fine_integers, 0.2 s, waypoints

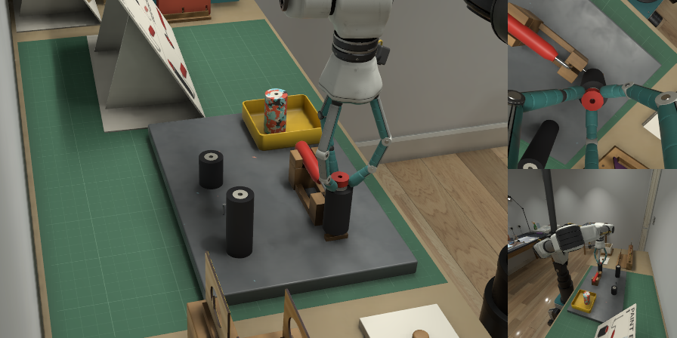R 403 3 130, 1 -1 -100, -14 99 -1, 21, tips 0 -17 199, 15 9 199, -16 8 199. Camera 825 937 831, -25 -79 -56, -96 28 2
40256,288,12967,-2190,31264,-101,2143,0,-1677,19862,1469,873,19859,-1561,789,19912

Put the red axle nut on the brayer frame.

40265,314,12961,-1064,31331,-99,673,0,-748,19585,212,137,19379,-322,-49,19496
